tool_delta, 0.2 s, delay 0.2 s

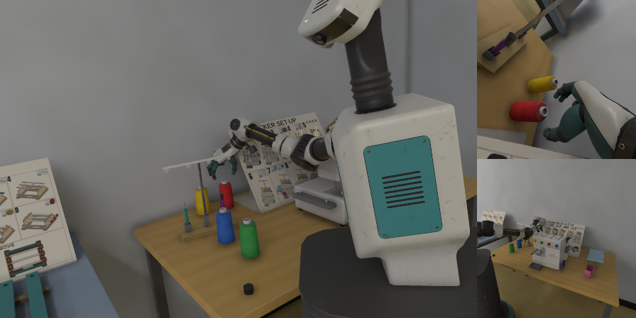R -103 408 1387, -13 91 40, -96 0 -30, 67, tips 15 6 124, 24 88 125, 6 88 125, -10 40 66, -21 39 60. Base. Camera 1277, -3 25 97, 99 10 0

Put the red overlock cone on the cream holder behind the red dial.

R522499546498500496488t500506500i500494500m500495500r500500500l500500500 B500500500
